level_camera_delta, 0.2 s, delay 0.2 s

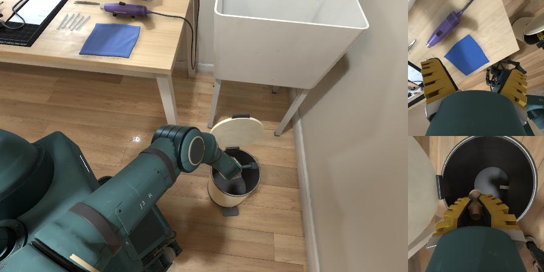R 168 867 300, 28 91 31, 28 23 -93, 7. L -234 269 755, 0 100 0, 62 0 -79, 87. Camera 1281, 2 88 47, 100 -3 0

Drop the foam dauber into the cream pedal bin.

R505511498500500499494 L500500500500500500501
